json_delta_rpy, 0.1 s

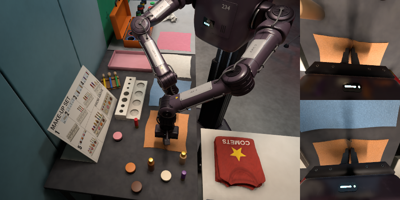R 388 -24 16, 0 0 -100, -64 76 0, 6. L 523 88 16, 0 0 -100, 64 -77 0, 7. Base. Camera 943 464 963, -44 -51 -74, -74 68 -3

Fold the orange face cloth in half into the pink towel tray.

{"right": {"position": {"x": -0.3, "y": 0.1, "z": 1.5}, "grip": 0.06}, "left": {"position": {"x": -0.1, "y": 0.2, "z": 1.9}, "grip": 0.07}}
